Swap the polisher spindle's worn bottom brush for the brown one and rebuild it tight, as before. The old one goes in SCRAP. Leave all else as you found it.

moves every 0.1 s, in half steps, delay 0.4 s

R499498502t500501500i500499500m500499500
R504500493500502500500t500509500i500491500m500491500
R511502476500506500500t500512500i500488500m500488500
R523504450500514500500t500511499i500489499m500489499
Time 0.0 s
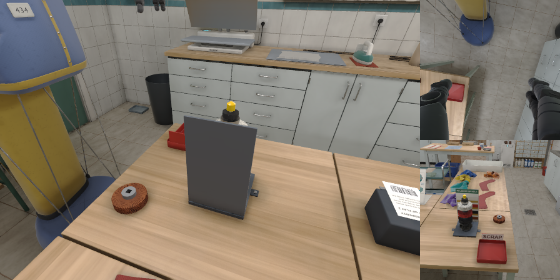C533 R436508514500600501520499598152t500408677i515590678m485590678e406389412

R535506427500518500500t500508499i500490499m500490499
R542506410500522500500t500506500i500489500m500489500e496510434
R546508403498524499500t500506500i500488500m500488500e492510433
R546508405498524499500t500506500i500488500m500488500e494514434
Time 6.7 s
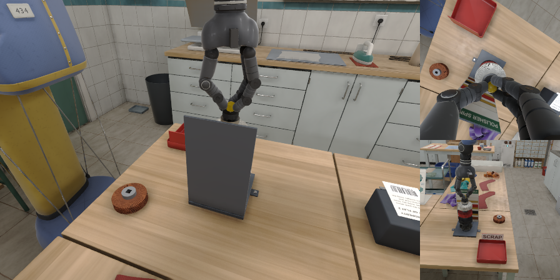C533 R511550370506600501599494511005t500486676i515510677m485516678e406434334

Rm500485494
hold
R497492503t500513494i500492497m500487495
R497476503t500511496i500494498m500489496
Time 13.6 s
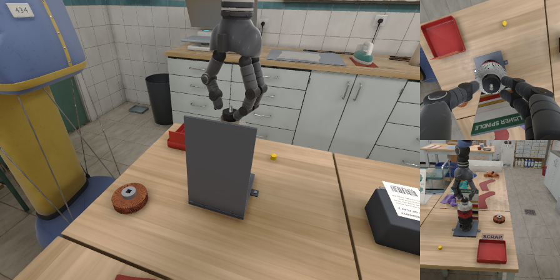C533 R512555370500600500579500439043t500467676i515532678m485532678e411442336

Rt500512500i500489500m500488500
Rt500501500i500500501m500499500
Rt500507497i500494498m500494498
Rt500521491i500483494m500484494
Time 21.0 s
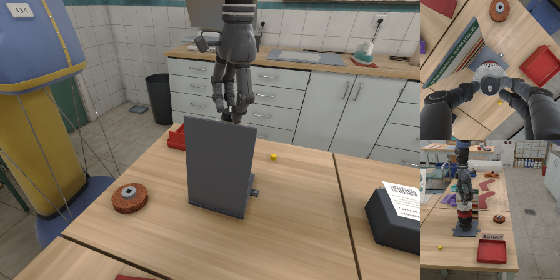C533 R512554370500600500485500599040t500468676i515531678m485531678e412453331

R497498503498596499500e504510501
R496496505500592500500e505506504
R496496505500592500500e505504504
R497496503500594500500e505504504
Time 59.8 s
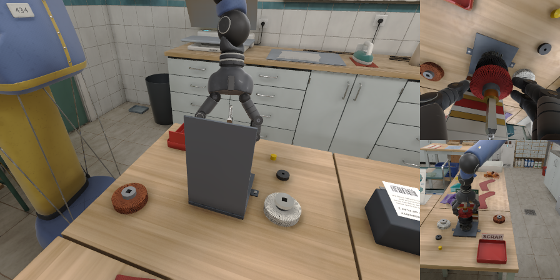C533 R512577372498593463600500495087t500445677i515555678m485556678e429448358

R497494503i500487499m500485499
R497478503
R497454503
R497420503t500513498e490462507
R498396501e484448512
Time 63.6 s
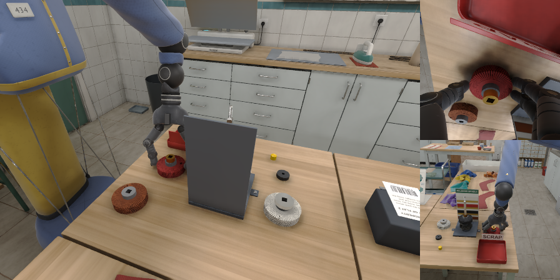C533 R470610390498593463600500494087t500445677i515554678m485556678e429461351

hold
hold
R499498502
hold
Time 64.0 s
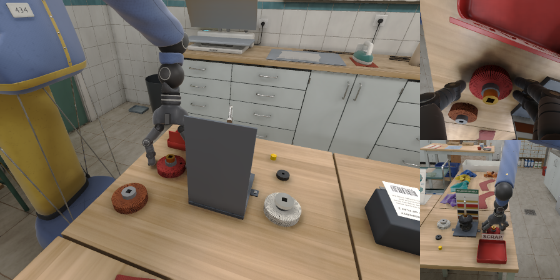C533 R470610390498593463600500494100t500438677i515560678m485561678e429460351

hold
R497476503
R499452502
R508426500
R519410499e481442501
R543414494
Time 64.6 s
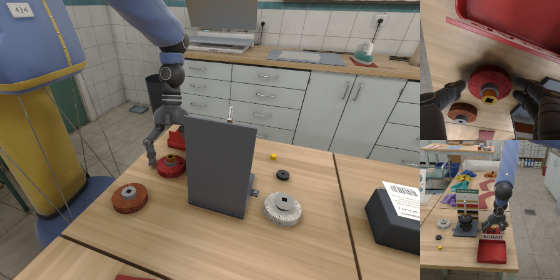C533 R470610390498593463600500494100t500438677i515560678m485561678e429460351

R571424491
R587440487
R594446483e515486534
R599456482e521492541
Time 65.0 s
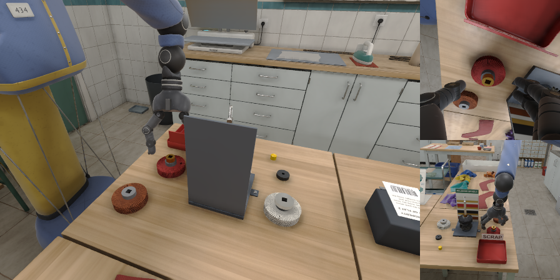C533 R473594389499593464600500495100t500438677i515560678m485561678e425448351

R600466485e527506543
R587486479e529520537
R573504471
R543528458
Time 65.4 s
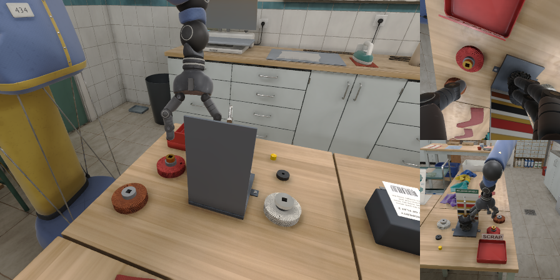C533 R493581386497593464600501494100t500438677i515560678m485561678e427444358

R516548451
R501548454
R497536468t500506500i500496500m500496500
R495518488t500507500i500488500m500488500
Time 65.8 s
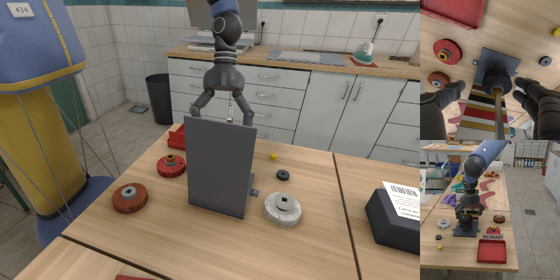C533 R511580381497593464600501494100t500438677i515560678m485561678e432449363

R496506499t500509500
Rt500501500i500500501m500501500
R498500501t500504500i500501500m500499500
Rt500509500i500495500m500494500
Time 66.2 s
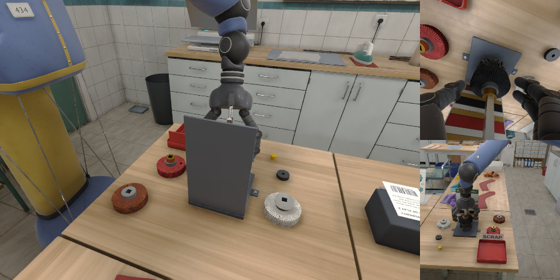C533 R512589372498593464600500494095t500441677i515558678m485558678e432455359

Rt500515499i500489499m500488499
hold
Rt500515498i500488499m500486499
R498494501e504500507
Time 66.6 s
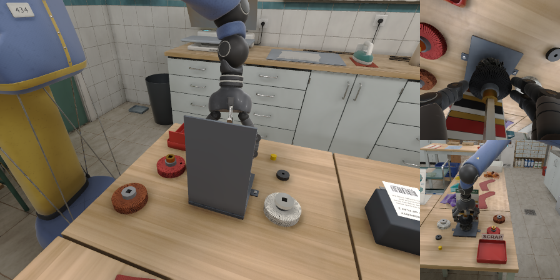C533 R512590372498593463600500495085t500446677i515553679m485554678e432455359

R498478501
R499454502
R499422502
R498402501e484452504
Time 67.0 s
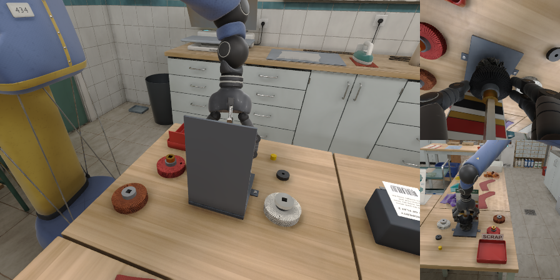C533 R512590372498593463600500495081t500448677i515551678m485553678e432454359

R498390501e481442509
R499386502e480442511
R499386502e482446512
R499386504e482434526
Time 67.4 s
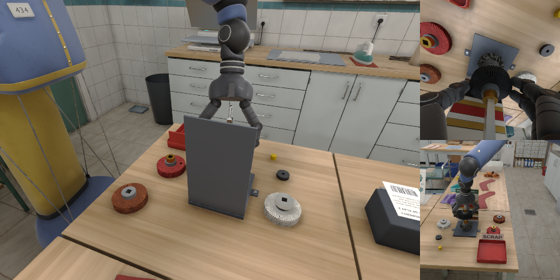C533 R512576372498593464600500495081t500448676i515551678m485553678e428446359

R500390506e482428541
R502398513e486440542
R508420536
R515452556e517478563
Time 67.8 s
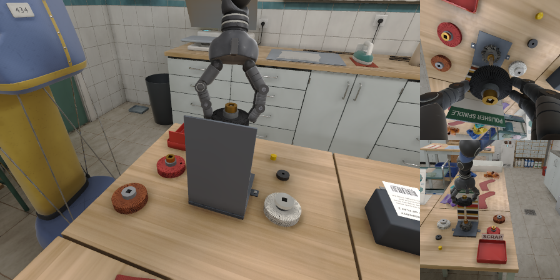C533 R512552372498593464600500495081t500448676i515551678m485553678e422430361

R522488569e529488579
R522516575e536510569
R516552561e541538539
R511582541e542556520
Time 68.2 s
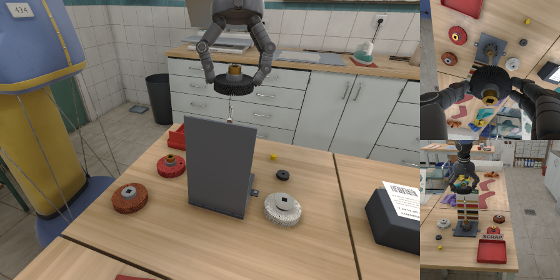C533 R514536378498593464600500495081t500448676i515551678m485553678e420419371

R508598529e544566515
R508602531e545578504
R507600533e543584502
R507600533e540580512
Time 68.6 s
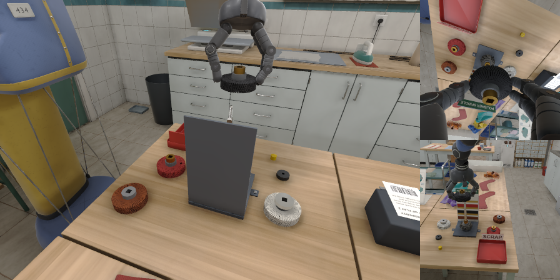C533 R518546391498593463600500494081t500448676i515551678m485553678e427424381

R507600533e538578519
R507598533e537578523
R508600531e535580524
R508598529e532578528
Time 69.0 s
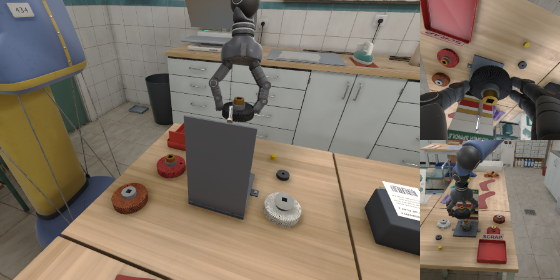C533 R520569397497593463600501494081t500448676i515551678m485553678e436440383

R505588524e527582516
R502576515e520586497
R498566508e514576494
R499554504e510556501
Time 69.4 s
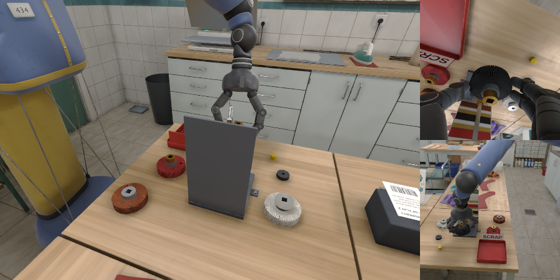C533 R522592404497593463600501494081t500448676i515551678m485553678e443455389

R499534504
R497520503t500511499i500492499m500490499
Rt500504500i500497500m500497500
R498498501t500499500i500501500m500501500
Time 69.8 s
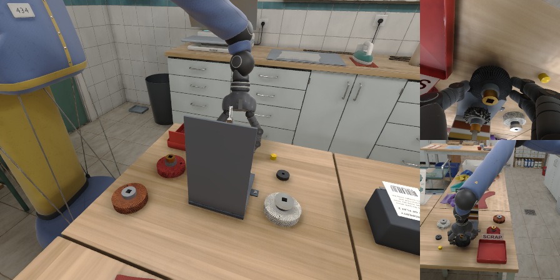C533 R523607405497593463600500494081t500448676i515551678m485553678e446470389

Rt500498500i500502500m500502500
Rt500497500i500503500m500503500
Rt500496500i500505500m500504500
Rt500492500i500510500m500507500
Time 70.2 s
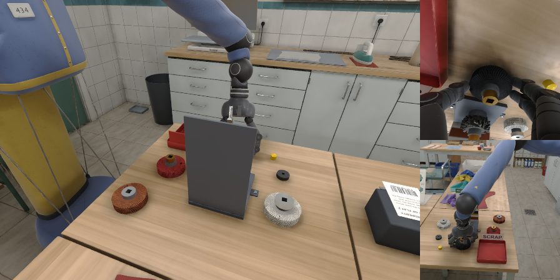C533 R523610405498593463600500494084t500446677i515552678m485554678e446471389

Rt500494500i500511500m500504500
Ri500509500
R499494502i500506500
R499480502
R498460501i500499500
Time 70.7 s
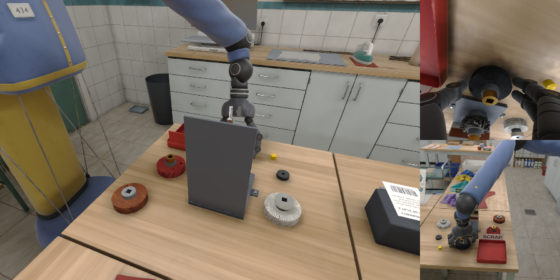C533 R523610405498593463600500494098t500439677i515560678m485560678e446471389

R496438499i500496500
R494424492e490454493
R484434475
R476450454
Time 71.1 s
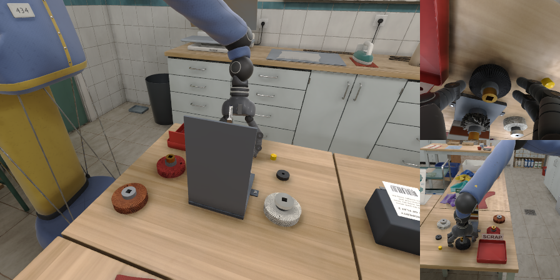C533 R523606405498593463600500494102t500438677i515565678m485560678e446469388

R467468432
R462478421e471480435
R463496419e473490440
R471514425e478504448
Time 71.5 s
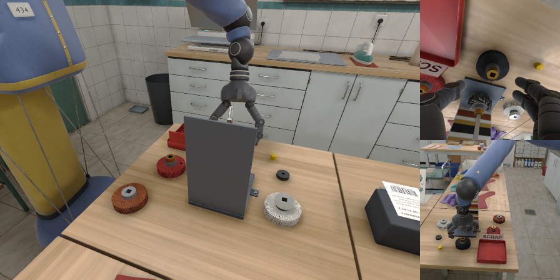C533 R520593399498593463600500495100t500438677i515561678m485560678e442458381

R481534434
R490544447
R494542463
R496528476t500503500i500496500m500496500e501538482
